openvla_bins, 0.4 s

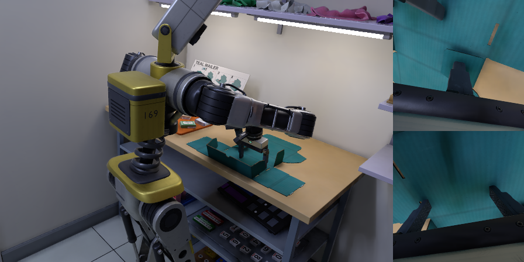R 238 125 1370, 5 86 51, -71 -33 62, 109. L 207 57 1492, 22 97 12, -68 6 73, 0. Base. Camera 660, 8 -91 -40

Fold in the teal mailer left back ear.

128 128 128 128 128 128 255 112 77 128 154 119 154 35 128 128 128
